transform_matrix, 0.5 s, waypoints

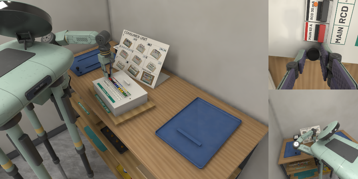R 524 -143 120, 1 0 -100, -87 50 0, 28. Base. Camera -383 -712 829, 71 31 -63, 37 -93 -4
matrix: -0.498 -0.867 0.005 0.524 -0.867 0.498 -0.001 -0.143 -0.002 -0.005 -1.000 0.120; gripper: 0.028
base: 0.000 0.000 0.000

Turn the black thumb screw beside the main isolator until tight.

matrix: -0.989 -0.149 0.002 0.525 -0.149 0.989 -0.003 -0.143 -0.002 -0.003 -1.000 0.120; gripper: 0.015
